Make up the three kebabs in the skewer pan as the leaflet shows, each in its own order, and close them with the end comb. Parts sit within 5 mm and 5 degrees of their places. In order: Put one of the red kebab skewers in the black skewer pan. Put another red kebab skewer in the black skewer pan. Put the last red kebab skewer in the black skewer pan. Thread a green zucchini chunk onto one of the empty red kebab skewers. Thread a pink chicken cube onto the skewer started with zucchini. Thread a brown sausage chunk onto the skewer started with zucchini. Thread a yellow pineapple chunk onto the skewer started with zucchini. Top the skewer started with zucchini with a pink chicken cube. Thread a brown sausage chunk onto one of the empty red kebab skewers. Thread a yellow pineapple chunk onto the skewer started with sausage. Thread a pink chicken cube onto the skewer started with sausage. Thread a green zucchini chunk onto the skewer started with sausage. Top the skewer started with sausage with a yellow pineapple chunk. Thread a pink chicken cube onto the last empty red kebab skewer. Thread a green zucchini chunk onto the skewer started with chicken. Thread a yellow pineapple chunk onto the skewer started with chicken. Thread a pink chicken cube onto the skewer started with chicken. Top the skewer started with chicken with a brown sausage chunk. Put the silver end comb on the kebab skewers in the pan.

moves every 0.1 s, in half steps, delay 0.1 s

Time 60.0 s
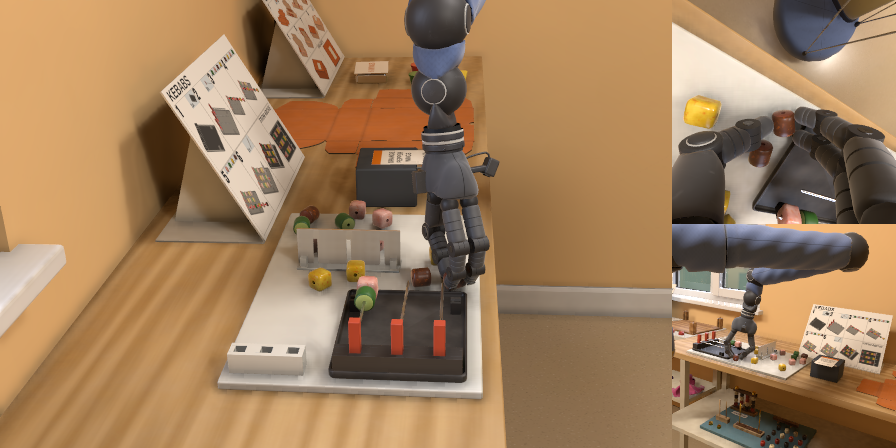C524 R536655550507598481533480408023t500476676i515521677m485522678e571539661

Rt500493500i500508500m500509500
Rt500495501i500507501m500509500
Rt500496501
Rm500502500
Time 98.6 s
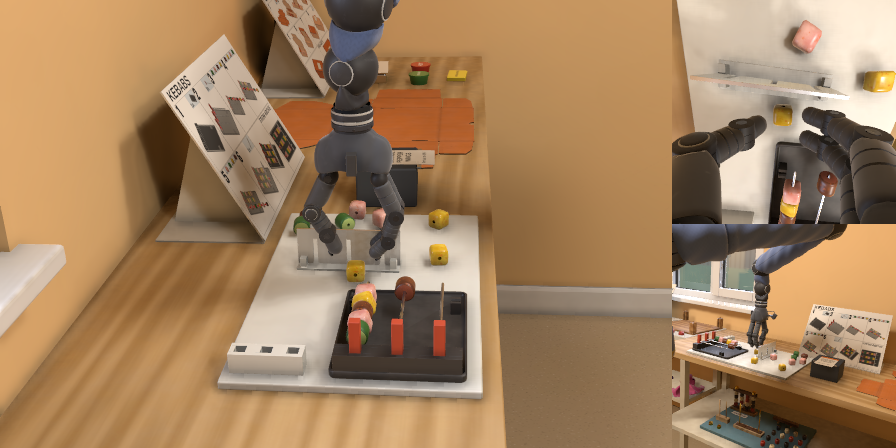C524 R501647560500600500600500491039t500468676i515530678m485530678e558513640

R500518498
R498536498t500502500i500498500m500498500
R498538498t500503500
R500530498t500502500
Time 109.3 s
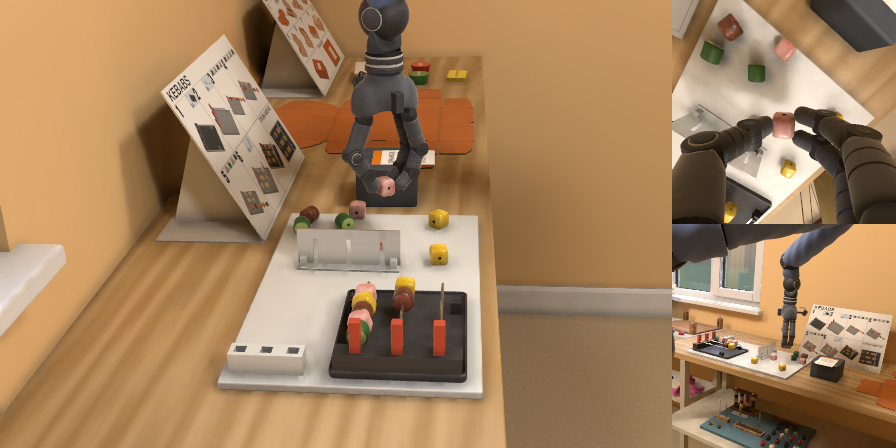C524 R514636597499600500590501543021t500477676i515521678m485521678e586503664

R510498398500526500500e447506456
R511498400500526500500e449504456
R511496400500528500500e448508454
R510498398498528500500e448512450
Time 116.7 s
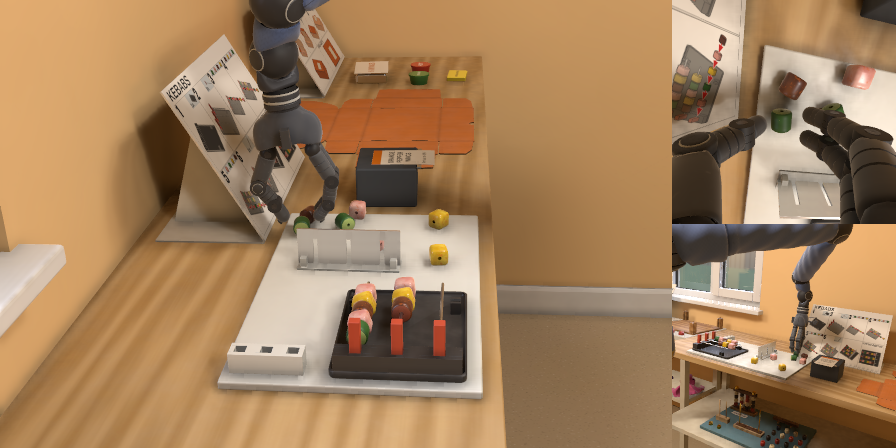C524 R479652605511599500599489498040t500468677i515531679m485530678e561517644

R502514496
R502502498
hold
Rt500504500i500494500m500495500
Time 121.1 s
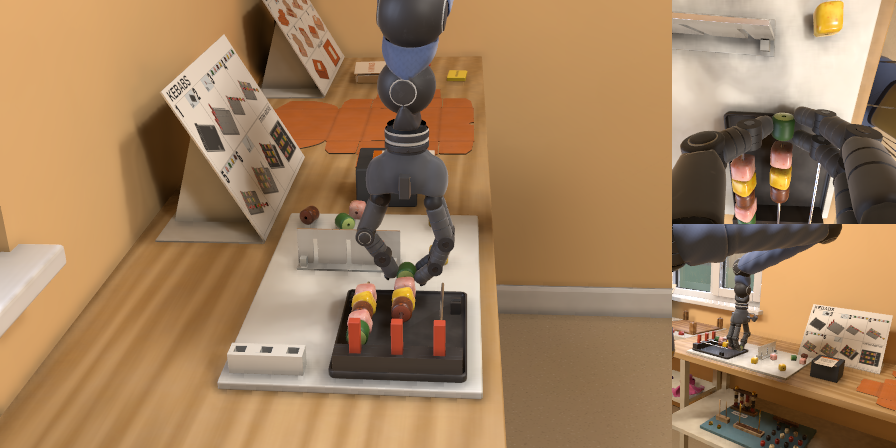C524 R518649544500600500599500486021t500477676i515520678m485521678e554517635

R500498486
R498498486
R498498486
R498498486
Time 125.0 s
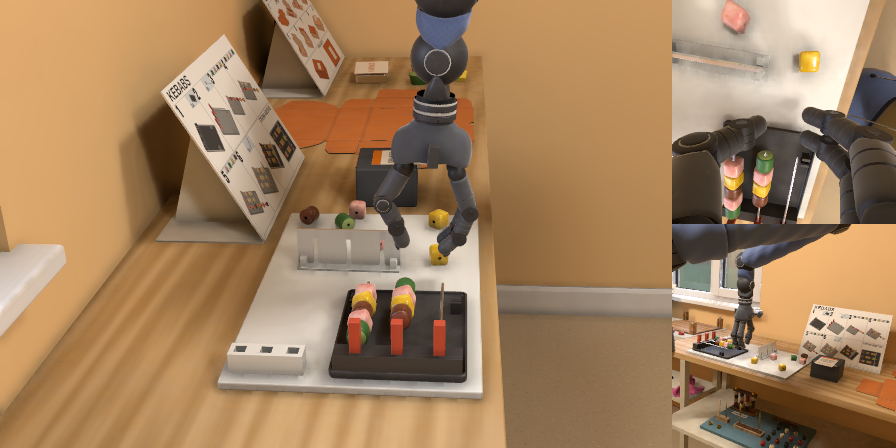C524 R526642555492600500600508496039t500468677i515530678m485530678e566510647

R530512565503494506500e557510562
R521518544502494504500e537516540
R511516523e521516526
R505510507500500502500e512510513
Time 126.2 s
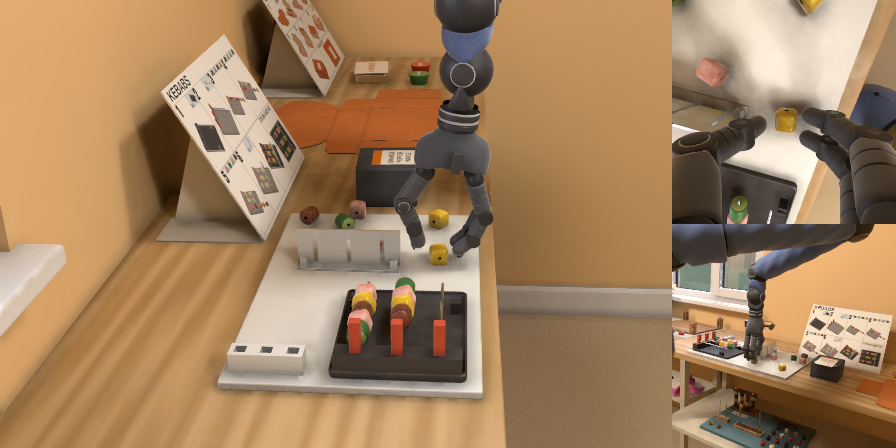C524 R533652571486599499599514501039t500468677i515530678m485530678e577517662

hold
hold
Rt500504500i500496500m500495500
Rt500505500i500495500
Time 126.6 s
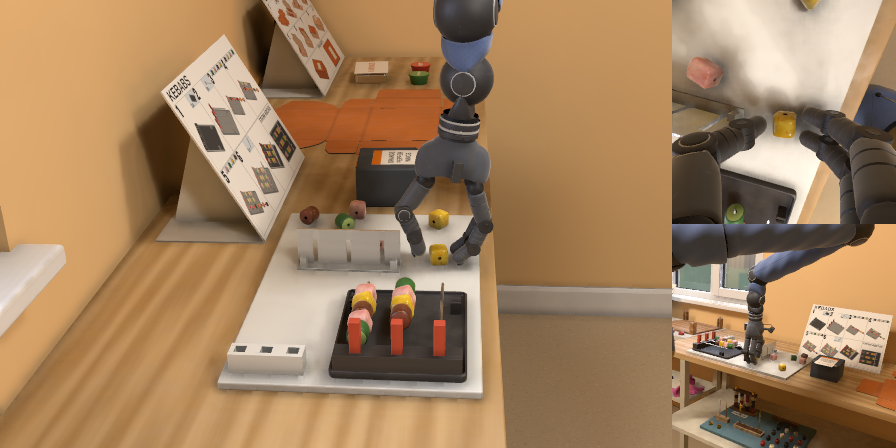C524 R533655571486599500599514501039t500468677i515530678m485530678e576519662

Rt500505500i500495500m500494500
Rt500505500i500495500m500494500
Rt500505500i500495500m500494500
Rt500505500i500495500m500494500
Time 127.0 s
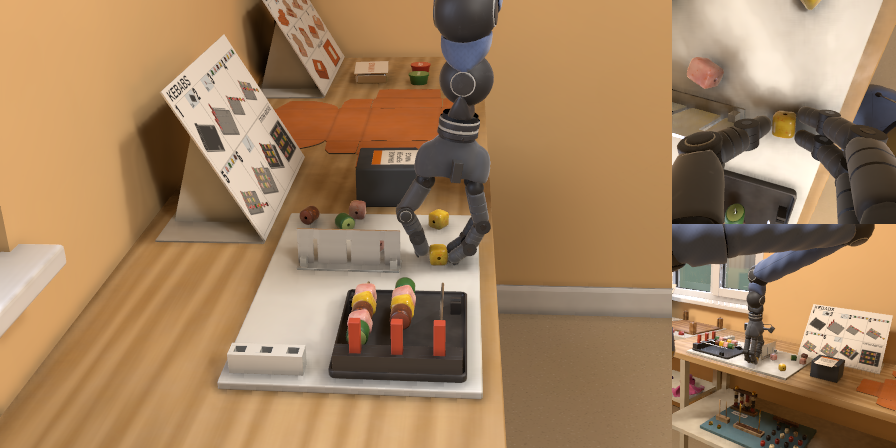C524 R533655571486599500599514501027t500474677i515524678m485523678e576519662

Rt500500499i500495500m500499500
Rt500505498i500497499m500496498
Rt500511496i500494497m500492497
Rt500516495i500491496m500489496
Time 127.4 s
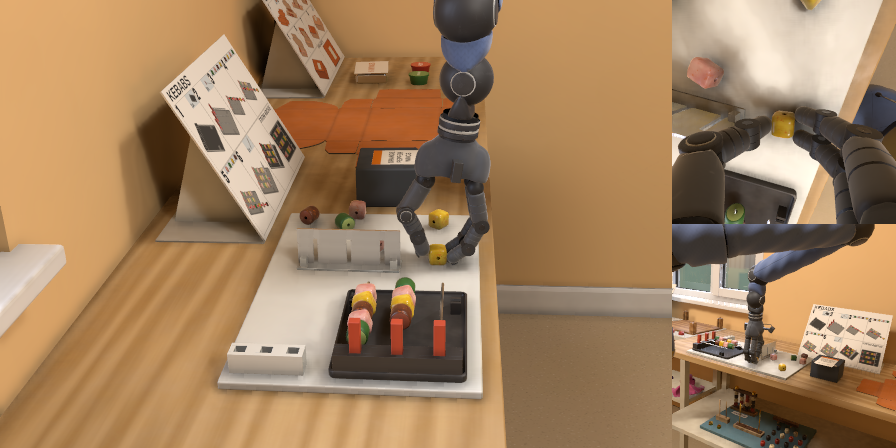C524 R533655571486599500599514501024t500475676i515522678m485522678e576519662

Rt500514495
Ri500490497m500489496
hold
hold
R502478496
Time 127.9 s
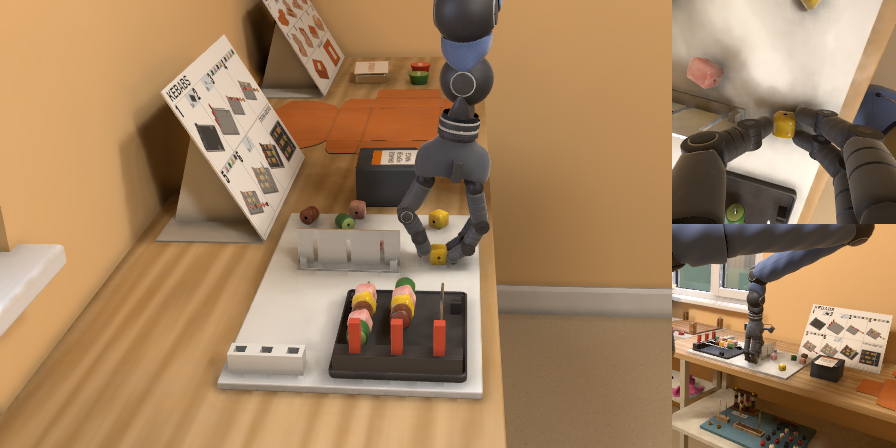C524 R533655571486599500599514501022t500477676i515522678m485521678e576519662

R499458490
R486454467502506496500
R469464441501510494500e454470447
R457478424501512494500e438482431
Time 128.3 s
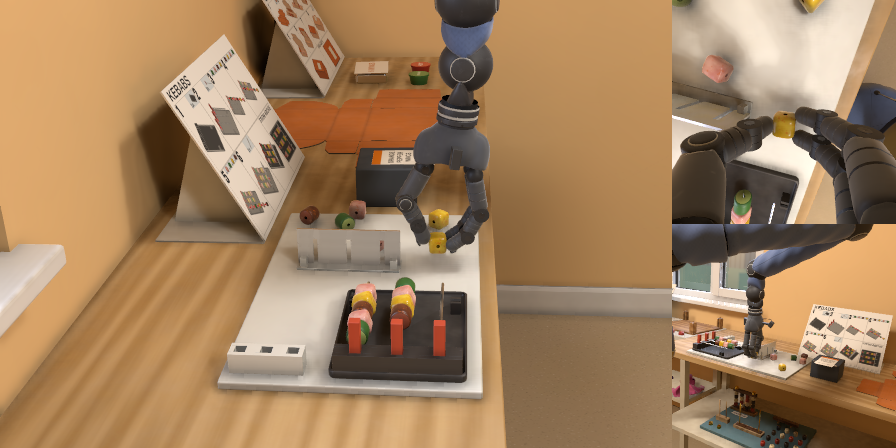C524 R532648569487599500599513499022t500477676i515522678m485521678e575515659

R456492418499512494500e438498433
R461500420499512494500
R465504428500510496500
R475510442500508498500
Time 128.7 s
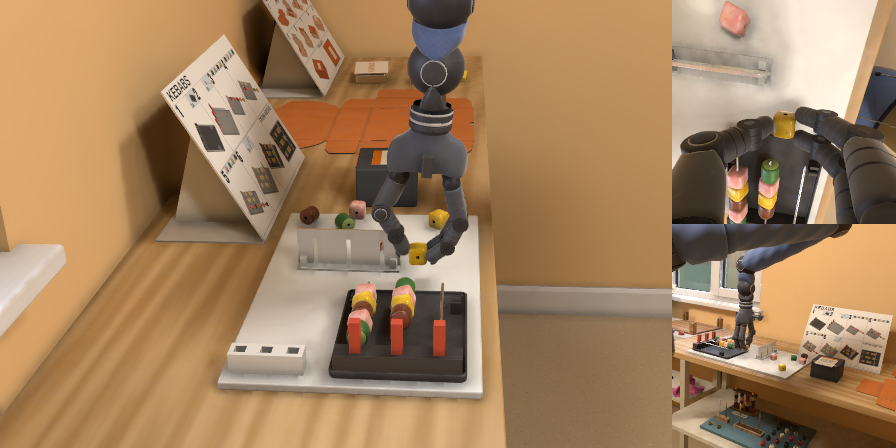C524 R523646552492600501599508490022t500477676i515522678m485521678e561512643

R485512459
R495508478500502500500
hold
hold
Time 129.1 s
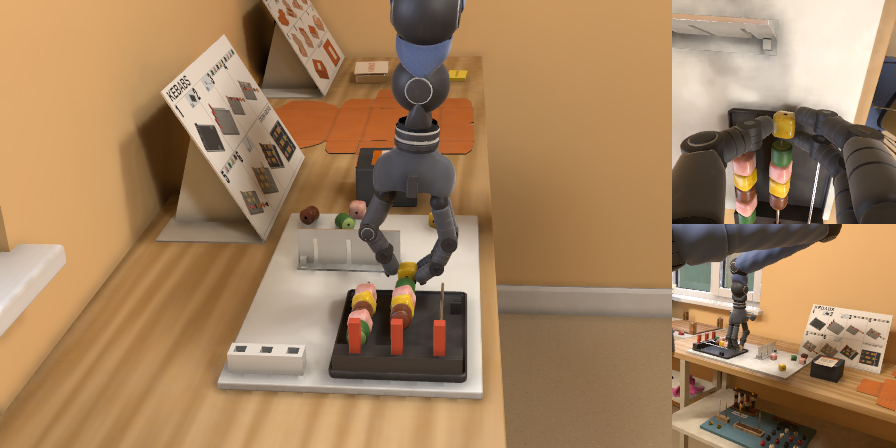C524 R519648543493600502599507486022t500477676i515522678m485521678e554515635

hold
R499498494500496500500
R497498490500490500500
R497498488500490500500
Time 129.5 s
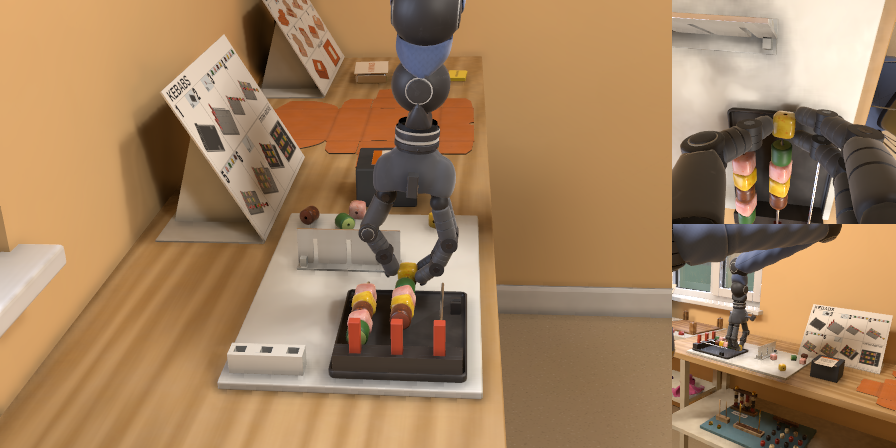C524 R519648543493600501599507487022t500477676i515522678m485521678e554516634

R498498486
R500498486
R500498486
R501498488
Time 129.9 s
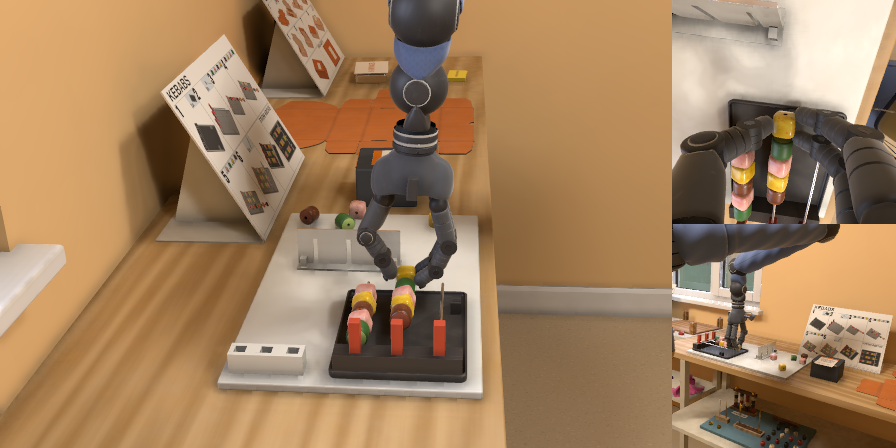C524 R518648541493600501599507491022t500477676i515522678m485521678e553516633

R501498488
R498498486
R498498486e495498493
R498498486
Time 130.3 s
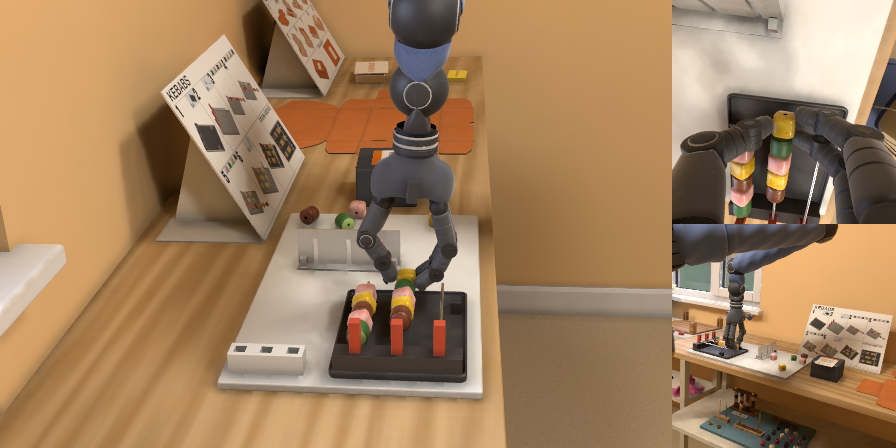C524 R518649538493600501599507491022t500477676i515522678m485521678e552516631

R498496486
R500498486
R500498486
R498498486
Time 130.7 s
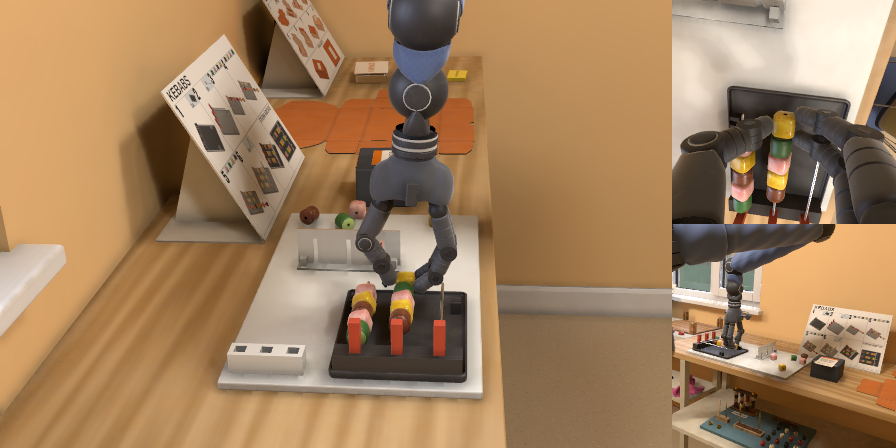C524 R517648536493600501599507491022t500477676i515522678m485521678e550515628

R498496486
R501496488
R501498492
hold
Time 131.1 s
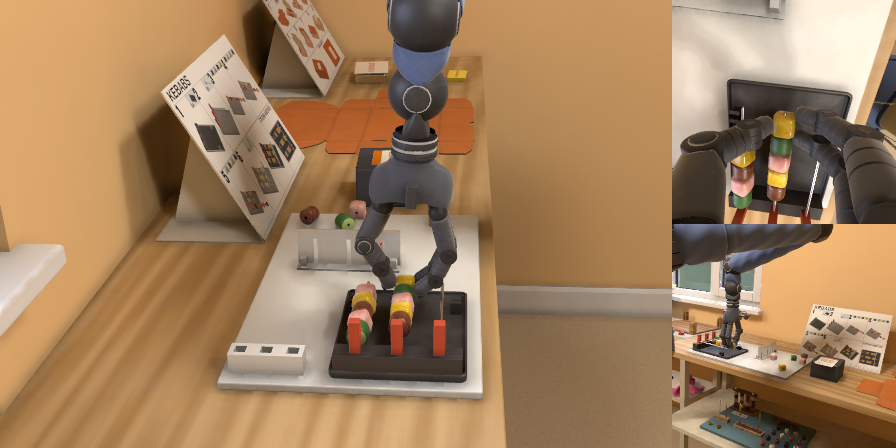C524 R517648533493600501599507491022t500477676i515522678m485521678e549516626

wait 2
Rt500512496
Rt500506498i500495498m500495498
Rt500499500i500501500m500501500
Rt500498500i500502500m500502500
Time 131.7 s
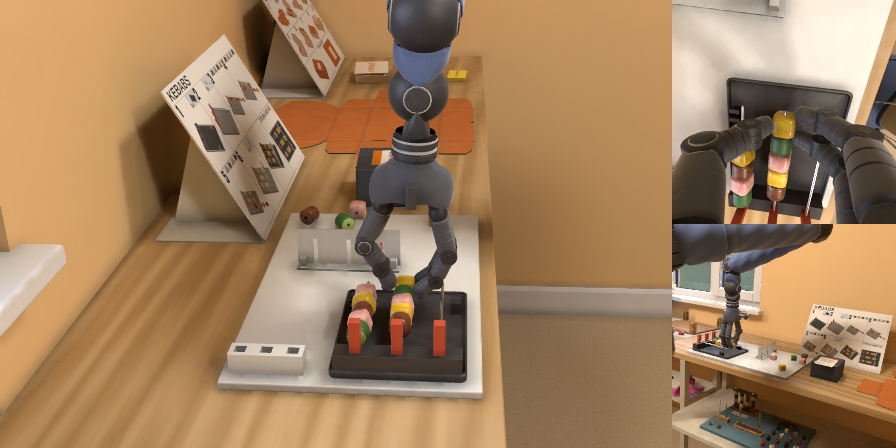C524 R517648533493600501599507491022t500477676i515522678m485521678e549516626

Rt500497500i500503500m500503500
Rt500497500i500503500m500503500
hold
Rm500502500
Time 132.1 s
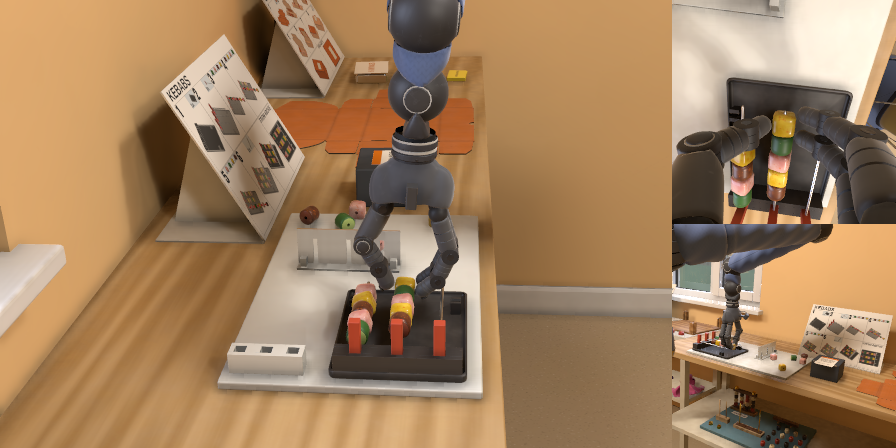C524 R517648533493600501599507491030t500473676i515525678m485525678e549516626

Ri500501500m500502500
R501496506
R502496518500502496500i500499500m500499500
R507494527499506494500t500505500i500495500m500495500
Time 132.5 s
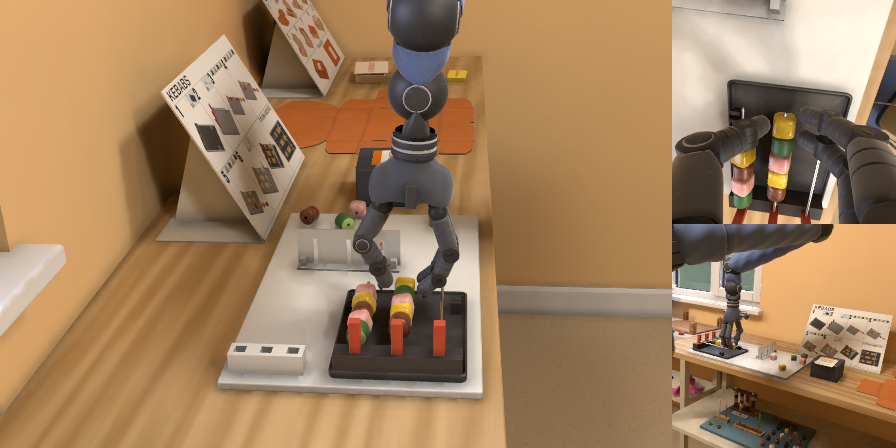C524 R517648534494600501599507491032t500472676i515526678m485527678e549516627

R512494531499506494500
R516496516499504494500t500501500i500499500m500499500
R518498496499504494500t500504499i500496499m500496499
R514498482499504494500t500501500i500499500m500499500
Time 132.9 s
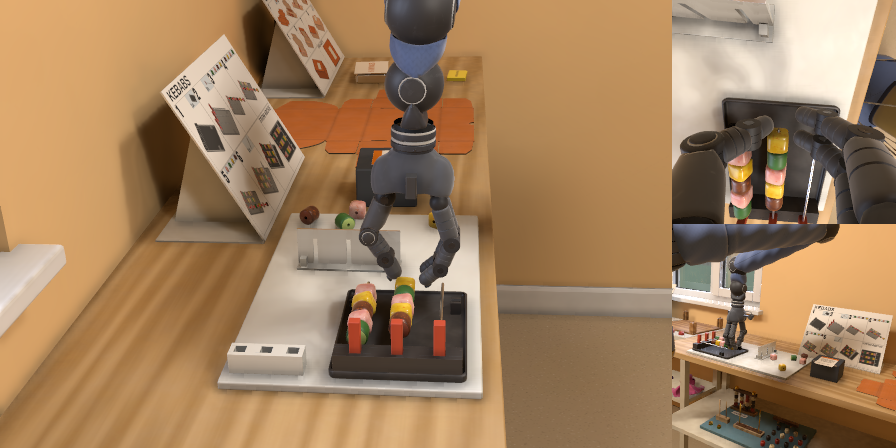C524 R520648540498600500599502487025t500476676i515523678m485523678e552516632

R506498479t500504499i500497499m500496499
R499498478t500506498i500495498m500495498
R497498478t500499500i500500501m500501500e492496485
R498498480t500497501i500502501m500502501e492496483
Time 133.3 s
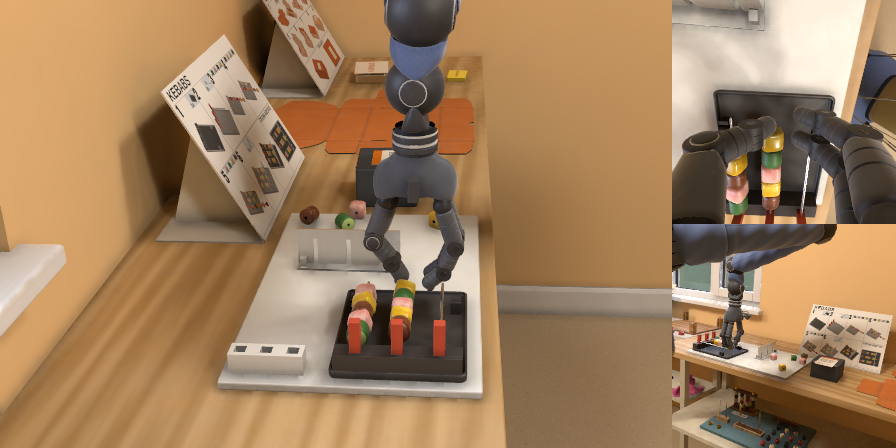C524 R521648536500600500599500486015t500481675i515519677m485519677e551517630

R500498482e492502487
R500498486t500498501e495504495
Re498506498
hold
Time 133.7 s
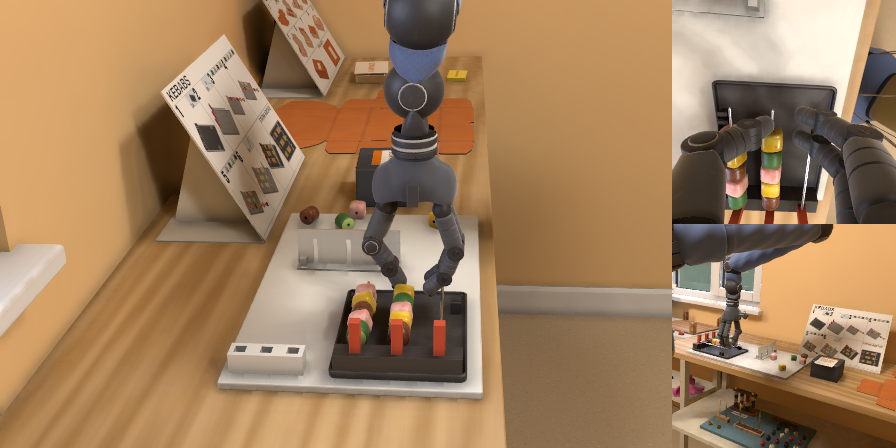C524 R520648533500600500599500486022t500477676i515522678m485521678e549516627

hold
R502494496
R502474498
R499454506t500497500i500503500m500504500
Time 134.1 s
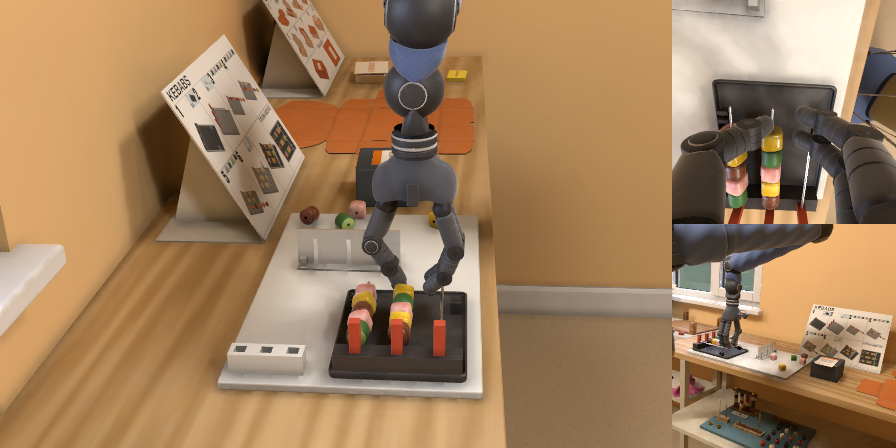C524 R521647533500600500599500486022t500476677i515522678m485521678e549516627

R492454537
R488464570t500496500i500504500m500504500
R482478589t500496500i500505500m500504500
R481492595502502500500t500496500m500504500e548492563
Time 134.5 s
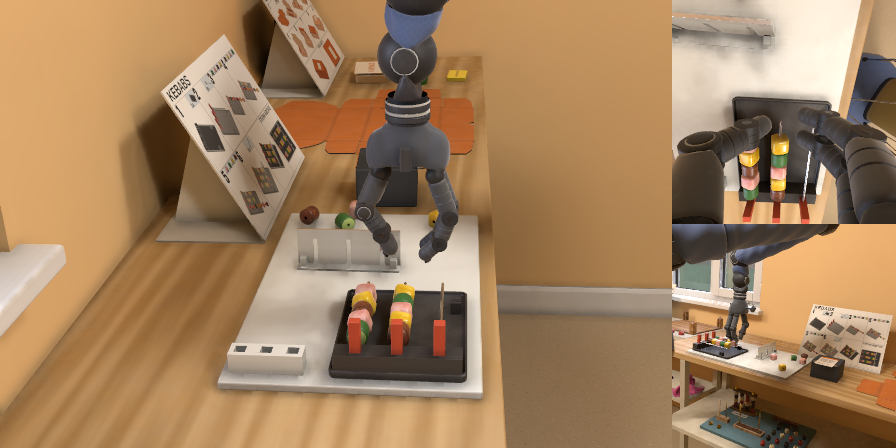C524 R518638543500600500599500486029t500473677i515525678m485525678e556510634

R481498597t500496500i500505500m500505500e547494559
R481498595t500497500e549498559
R481498595e549502557
R481496597e549504555
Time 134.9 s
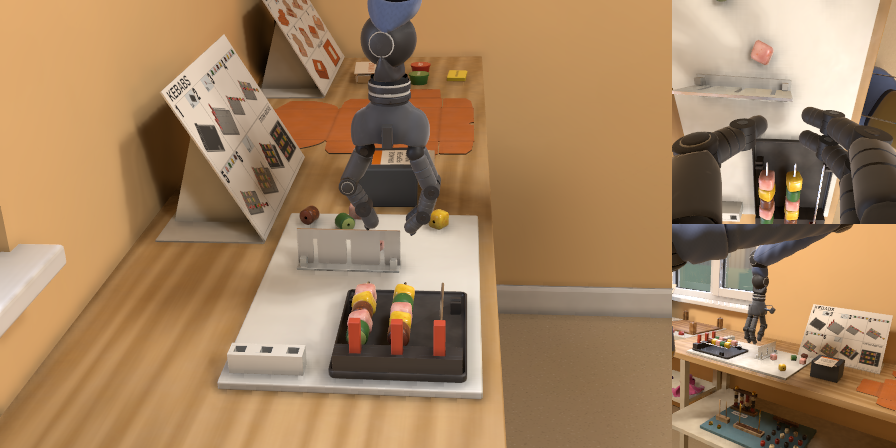C524 R514638565500600500599500485039t500469677i515530678m485530678e566509648

R481496597e548502551
R481498597e546504547
R483498595e543504541
R483498597502502502500e543504537
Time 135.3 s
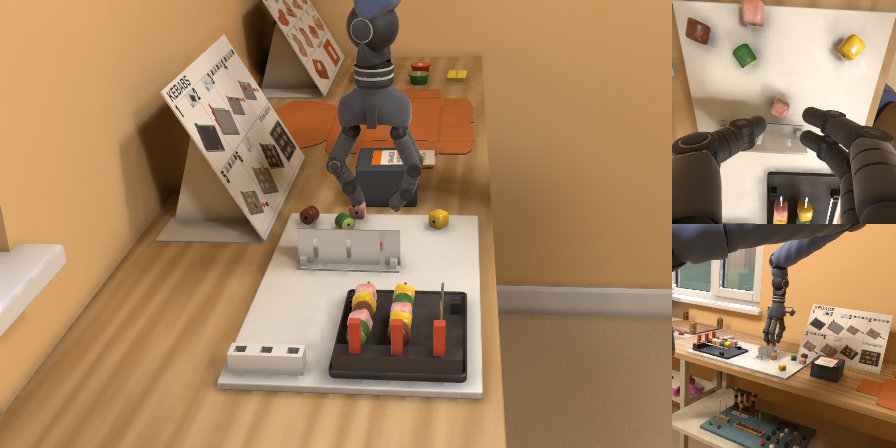C524 R509638587500600500599500485040t500468677i515531678m485531678e577509659

R481498595e540506536
R481500595e536508532
R482512591e527516527
R485526578e519522522
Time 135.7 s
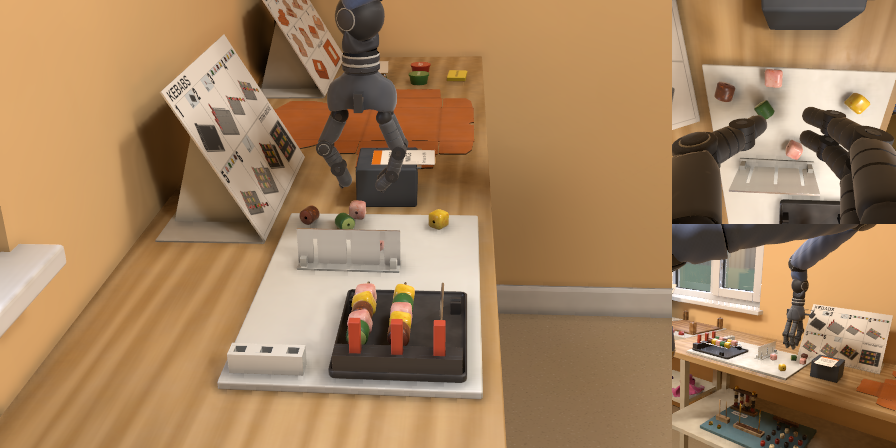C524 R505639609500600500599500484040t500468677i515531678m485531678e586510667

R490536552500502500500e506528513
R495536523e497526506
R501522506
R502504498502500502500
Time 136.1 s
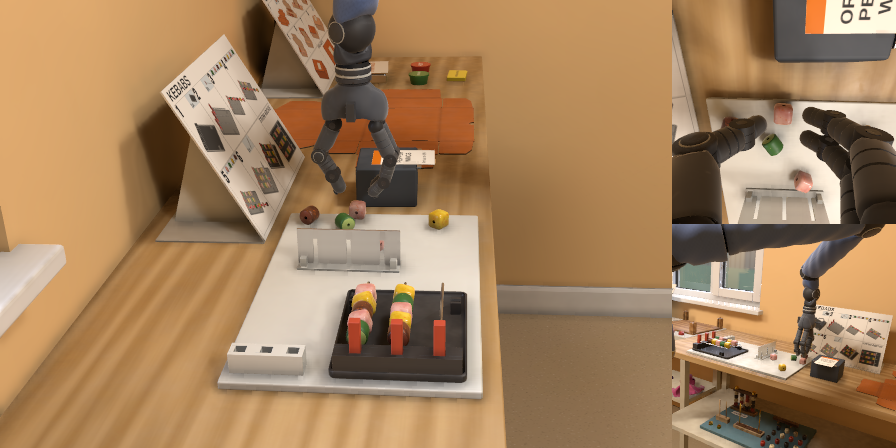C524 R503647619501600499599499483040t500468677i515531678m485531678e588514670

R502496496
hold
R500500496
R500516496
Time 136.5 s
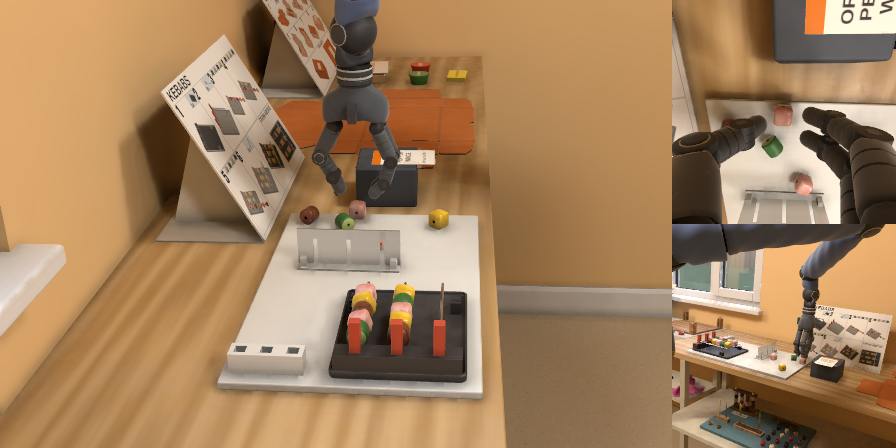C524 R503647619500600500599500483040t500468677i515531678m485531678e588514670

R500532496m500499500
R502536496t500504499i500497499m500497499
R502530496t500502500i500497500m500497500
R500514498t500504499i500497499m500497499
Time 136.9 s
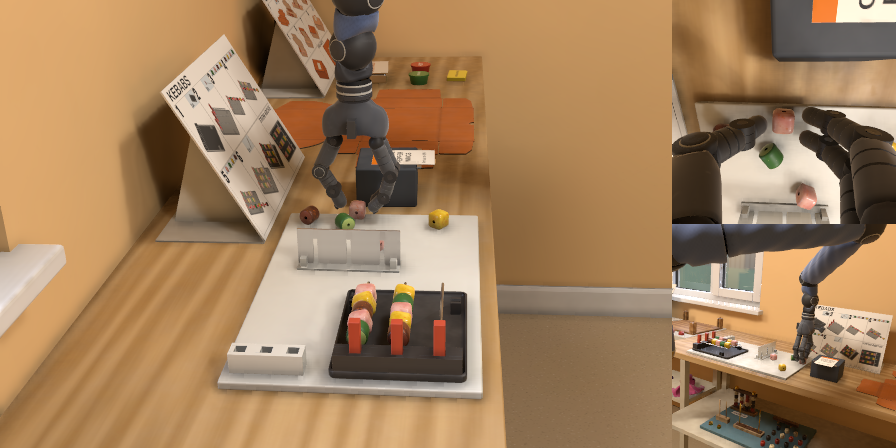C524 R503654619500600500599500483037t500470676i515530678m485529678e587518670

R502502498t500500501i500499500m500499500
hold
Rt500503501i500497501m500497501
Rt500505500i500496501m500496501
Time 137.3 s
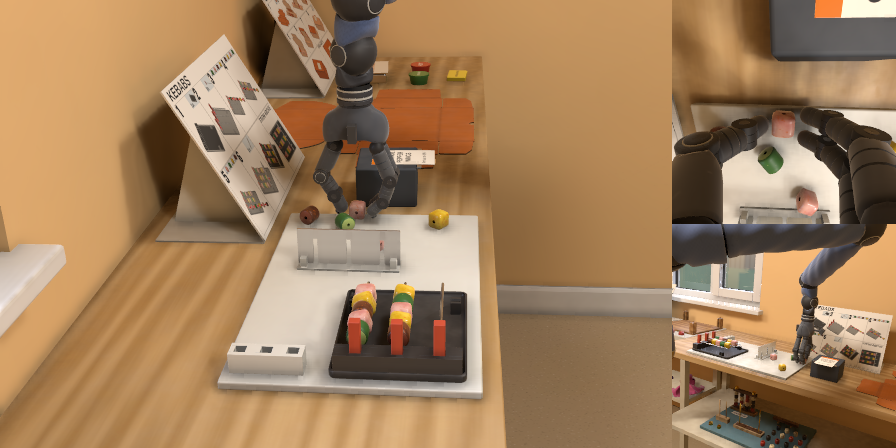C524 R503655619500600500599500483034t500471677i515528678m485528678e586520670

Rt500506499i500496500m500495500
Rt500506500i500495500m500494500
Rt500505500i500494500m500494500
Rt500501500i500499500m500499500
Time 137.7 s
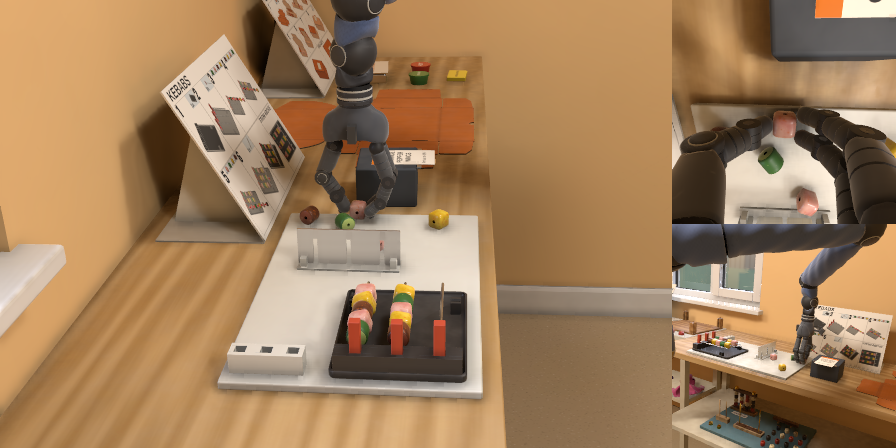C524 R503655619500600500599500483025t500476677i515524678m485523679e586520670

Rt500506497i500496498m500496498
Rt500511495i500493496m500492496
R500494496t500514494i500490496m500489496
R500472496
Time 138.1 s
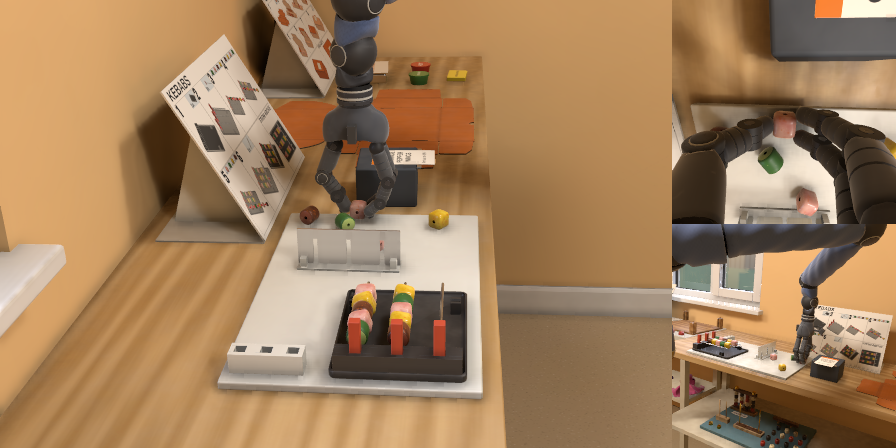C524 R503655619500600500599500483022t500478676i515523678m485522678e586520670

R501448494
R508424481t500512496i500490497e511458495
R516416462e509450489
R525432437
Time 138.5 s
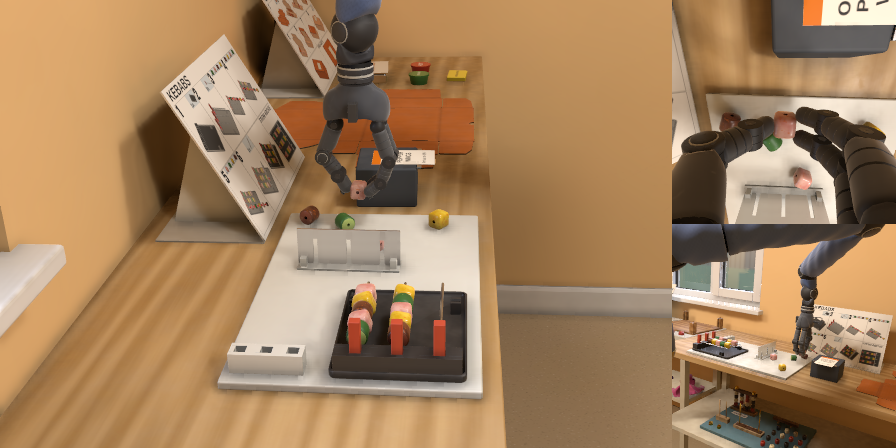C524 R504643616499600500599501483021t500478676i515522677m485522678e588514670

R533460416
R535482403500498498500
R537496401
R537500399e465498472
